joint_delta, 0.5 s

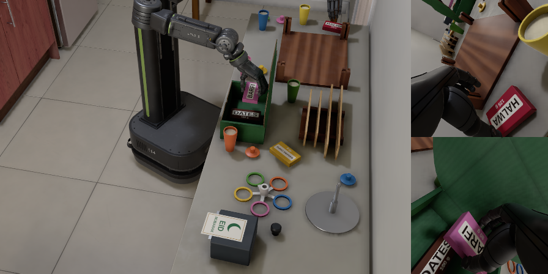R joints 98 56 -108 78 90 -43 -5, 641 -348 126, 7 -16 -99, 90 44 -1, 49, tips 13 9 105, 18 70 106, 3 70 105, -10 66 102, -23 66 92. L joints 60 57 -54 66 105 -69 -84, 597 372 82, 28 6 -96, -22 98 0, 74, tips 13 4 104, 18 -82 105, 3 -83 105, -11 -82 102, -23 -80 90. Torso joints 709. Base. Camera 1386 -1603 1257, -44 58 -68, 80 60 0

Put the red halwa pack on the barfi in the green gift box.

R500499500499499502500485t499512499i500494500m501495499r500500500l500501500 L508488500472495496487499t500500500i500500500m500500500r500500500l499497498
